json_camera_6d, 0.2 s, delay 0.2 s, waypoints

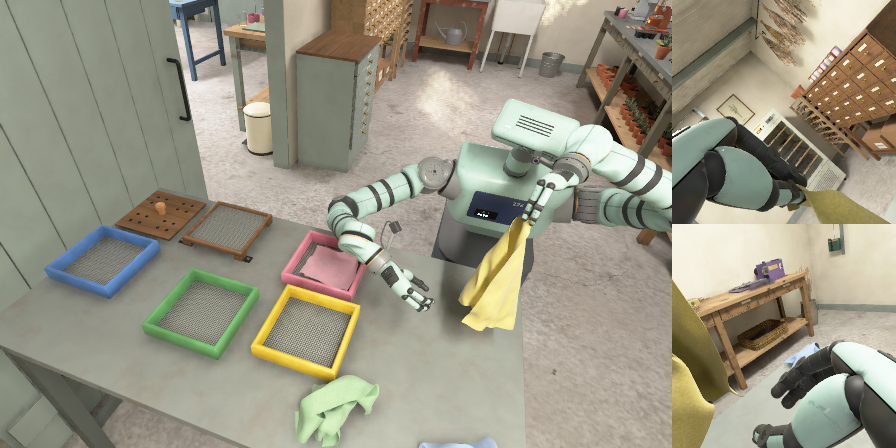R 205 160 882, 82 41 40, 6 63 -77, 26, tips 13 20 104, 18 59 105, 3 59 105. L 364 -11 739, -43 88 19, 54 9 84, 0, tips 12 -35 105, 19 -41 105, 4 -41 105. Base. Camera 858, 4 -77 -63
{"right": {"position": [0.205, 0.160, 0.882], "rotation": [0.566, -0.658, -0.496, 0.057, 0.632, -0.773], "gripper": 0.026, "thumb": [0.013, 0.020, 0.104], "index": [0.018, 0.059, 0.105], "middle": [0.003, 0.059, 0.105]}, "left": {"position": [0.364, -0.011, 0.739], "rotation": [-0.722, -0.462, 0.516, 0.541, 0.089, 0.836], "gripper": 0.000, "thumb": [0.012, -0.035, 0.105], "index": [0.019, -0.041, 0.105], "middle": [0.004, -0.041, 0.105]}, "base": [0.000, 0.000, 0.000]}

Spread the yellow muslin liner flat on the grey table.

{"right": {"position": [0.205, 0.160, 0.883], "rotation": [0.565, -0.657, -0.500, 0.052, 0.633, -0.773], "gripper": 0.026, "thumb": [0.013, 0.020, 0.104], "index": [0.018, 0.058, 0.105], "middle": [0.003, 0.059, 0.105]}, "left": {"position": [0.364, -0.011, 0.739], "rotation": [-0.722, -0.460, 0.517, 0.543, 0.087, 0.836], "gripper": 0.000, "thumb": [0.014, -0.052, 0.099], "index": [0.016, -0.030, 0.100], "middle": [0.004, -0.037, 0.103]}, "base": [0.000, 0.000, 0.000]}
